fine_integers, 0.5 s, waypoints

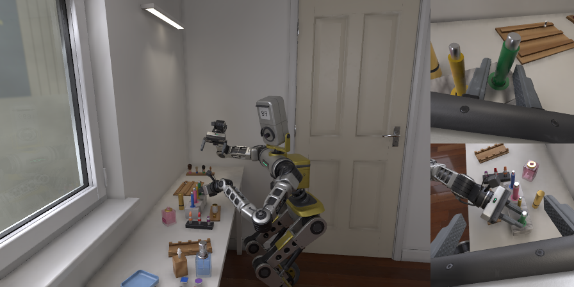R 409 -50 298, 34 75 -57, 94 -31 14, 110. L 492 0 83, 59 -72 -36, -77 -64 0, 32. Base. Camera 583 1533 678, -12 -97 -21, -99 13 -3
40945,-4956,29783,-19334,-15010,-11362,11000,49226,38,8340,20423,-9646,13981,3229,0,0,0

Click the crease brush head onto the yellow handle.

37803,-22079,24428,-23553,-11087,-11026,2328,45573,7906,17466,20405,-9635,13980,3229,-19,1,-1
